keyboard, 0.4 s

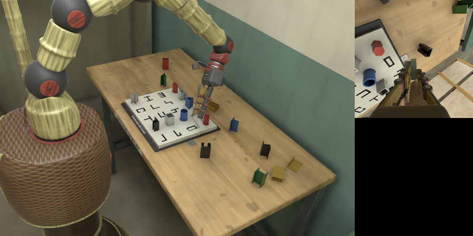R 123 745 1004, -29 80 -53, 24 -48 -85, 15. Base. Camera 876, 3 61 79, 100 -4 0

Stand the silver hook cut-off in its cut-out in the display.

> a44 f14 w1 i13 q5 j26 x15
